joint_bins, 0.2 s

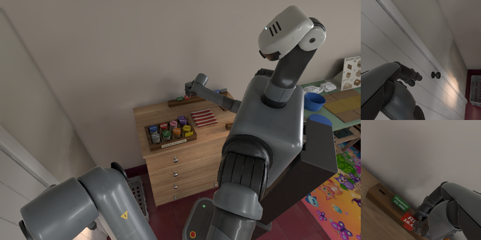R joints -5 25 5 103 -1 -68 43, 506 -480 121, 5 -3 -100, 76 -65 6, 0, tips 17 39 123, 24 54 125, 6 54 124, -13 41 58. L joints -11 60 49 133 76 -101 17, 397 457 457, 0 0 -100, -100 0 0, 96, tips 17 13 122, 29 -106 123, 6 -107 125, -18 -107 121. Torso joints 927. Base. Camera 116 473 920, 30 -63 -72, -89 -45 2

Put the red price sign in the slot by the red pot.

132 117 111 134 108 117 141 0 128 128 128 128 128 128 128 128 128 128 129 127 128 128 128 128 128 128 128 255 128 128 128 128 128 128 128 128 128 128 128 128 128 128 128 128
